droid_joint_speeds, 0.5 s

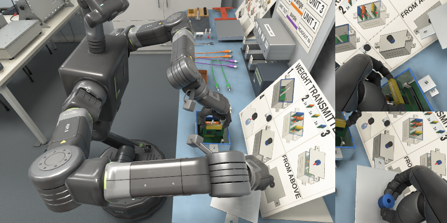R joints -37 117 50 77 131 -66 -41, 551 -410 140, 1 0 -100, 71 70 1, 20, tips 15 29 124, 24 64 125, 6 62 125, -11 43 56, -22 41 51. L joints 121 -16 -91 70 75 -89 89, 491 -203 127, 0 0 -100, -100 -5 0, 32, tips 15 -14 124, 16 -78 126, 6 -45 63, -10 -42 56, -22 -42 51. Torso joints 181. Base. Camera 429 -681 669, -13 69 -71, 99 13 -6

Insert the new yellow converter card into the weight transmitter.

[0.03, 0.00, 0.00, 0.00, -0.01, -0.02, 0.01, 0.95, -0.002, 0.000, 0.000, 0.000, 0.000, 0.000, 0.000, 0.000, 0.000, 0.000, 0.000, 0.000, 0.000, 0.000, 0.000, 0.03, -0.03, -0.07, -0.02, 0.05, 0.02, 0.00, 0.82, 0.000, 0.000, 0.000, 0.000, 0.000, 0.000, 0.000, 0.000, 0.000, 0.000, 0.000, 0.000, 0.000, 0.000, 0.000, -0.007, 0.000, 0.000, 0.000]
